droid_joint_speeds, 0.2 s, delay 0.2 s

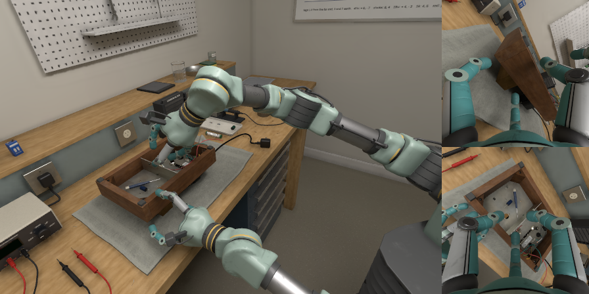R joints 116 33 -91 57 -143 103 -82, 717 -380 200, 59 -29 -75, -36 -93 8, 44, tips 0 -30 147, 26 15 146, -26 15 146. L joints 76 -20 -58 39 -147 15 10, 729 -303 80, 68 -73 -4, 2 -4 100, 92, tips 0 54 147, 46 -27 147, -47 -27 146. Torso joints 163. Camera 636 157 543, -12 -83 -54, -98 19 -7

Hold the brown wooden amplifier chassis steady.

[0.11, 0.10, -0.04, 0.25, 0.00, 0.15, 0.05, 0.69, 0.000, 0.000, 0.000, 0.000, 0.000, 0.000, 0.000, 0.000, 0.000, 0.03, 0.54, -0.12, 0.90, 0.21, 0.56, -0.05, 0.35, 0.000, 0.000, 0.000, 0.000, 0.000, 0.000, 0.000, 0.000, 0.000, 0.000]
